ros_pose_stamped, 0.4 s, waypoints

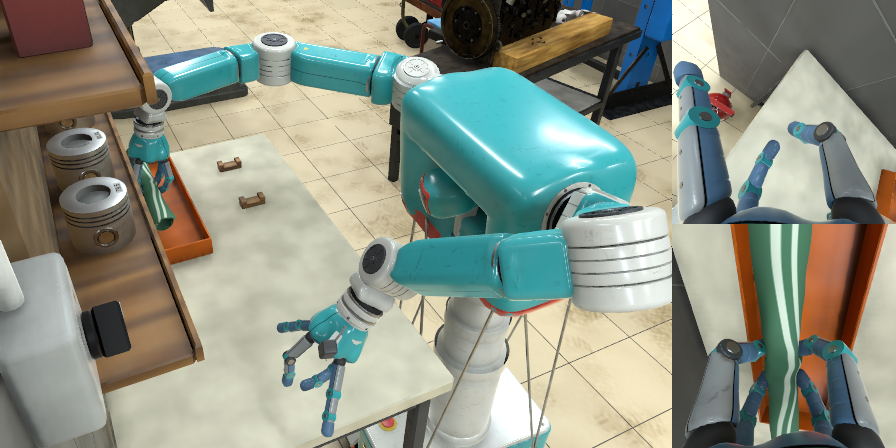R 626 -387 77, 17 0 -99, -74 66 -12, 37, tips 0 -27 123, 24 0 121, 0 24 121, -26 0 123. L 505 254 119, 64 1 -77, 77 0 64, 17, tips 0 15 123, 95 0 109, 0 -16 123, -96 0 109. Base. Camera 666 783 814, -30 -74 -60, -93 37 1
right_pose: {position: {x: 0.6262, y: -0.3869, z: 0.0771}, orientation: {x: -0.410, y: 0.908, z: -0.032, w: 0.077}}
right_gripper: {position: 0.0371}
right_thumb: {thumb_x: 0.0000, thumb_y: -0.0266, thumb_z: 0.1227}
right_index: {index_x: 0.0245, index_y: 0.0000, index_z: 0.1209}
right_middle: {middle_x: 0.0000, middle_y: 0.0239, middle_z: 0.1212}
right_ring: {ring_x: -0.0263, ring_y: 0.0000, ring_z: 0.1229}
left_pose: {position: {x: 0.5051, y: 0.2541, z: 0.1195}, orientation: {x: 0.665, y: 0.665, z: 0.242, w: 0.237}}
left_gripper: {position: 0.0175}
left_thumb: {thumb_x: 0.0000, thumb_y: 0.0150, thumb_z: 0.1233}
left_index: {index_x: 0.0954, index_y: 0.0000, index_z: 0.1093}
left_middle: {middle_x: 0.0000, middle_y: -0.0159, middle_z: 0.1232}
left_ring: {ring_x: -0.0960, ring_y: 0.0000, ring_z: 0.1086}
base: {forward: 0.0000, left: 0.0000, turn_left: 0.000}

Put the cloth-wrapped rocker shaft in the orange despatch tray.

right_pose: {position: {x: 0.6272, y: -0.4028, z: 0.0756}, orientation: {x: -0.411, y: 0.908, z: -0.034, w: 0.077}}
right_gripper: {position: 0.0228}
right_thumb: {thumb_x: 0.0000, thumb_y: 0.0055, thumb_z: 0.1032}
right_index: {index_x: -0.0151, index_y: 0.0000, index_z: 0.0934}
right_middle: {middle_x: 0.0000, middle_y: -0.0156, middle_z: 0.0931}
right_ring: {ring_x: 0.0174, ring_y: 0.0000, ring_z: 0.0905}
left_pose: {position: {x: 0.5041, y: 0.2545, z: 0.1198}, orientation: {x: 0.665, y: 0.665, z: 0.242, w: 0.238}}
left_gripper: {position: 0.0174}
left_thumb: {thumb_x: 0.0000, thumb_y: 0.0149, thumb_z: 0.1233}
left_index: {index_x: 0.0969, index_y: 0.0000, index_z: 0.1078}
left_middle: {middle_x: 0.0000, middle_y: -0.0155, middle_z: 0.1231}
left_ring: {ring_x: -0.0958, ring_y: 0.0000, ring_z: 0.1086}
base: {forward: -0.0001, left: 0.0000, turn_left: 0.000}
